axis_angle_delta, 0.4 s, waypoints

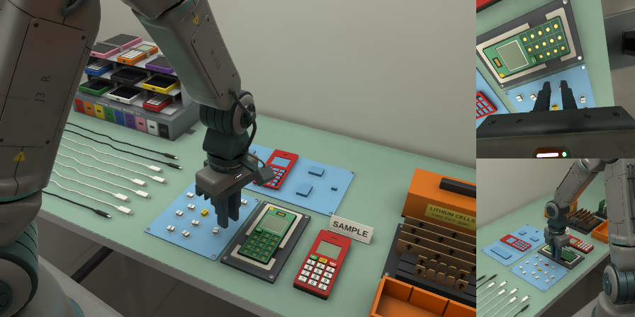R 425 -79 49, -1 0 -100, -99 14 1, 17. Base. Camera -50 -434 588, 67 47 -57, 58 -82 0

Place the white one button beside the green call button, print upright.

position: -0.9 2.0 -1.7; rotation: 0.01 0.00 1.00 28.3
base: 0.0 0.0 0.0
